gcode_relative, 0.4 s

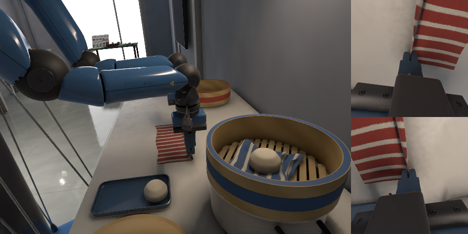R 532 15 31, -1 0 -100, 100 9 -1, 2. L 512 235 30, -1 0 -100, -100 -9 1, 2. Base. Camera 512 -518 390, -3 91 -42, 100 -1 -9

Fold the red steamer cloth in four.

T1 G91 G1 X2.8 Y0.3 Z-2.9 A0.0 B0.0 C0.0 S20.0
T2 G91 G1 X2.3 Y0.3 Z-2.7 A-0.2 B-0.2 C0.0 S19.9
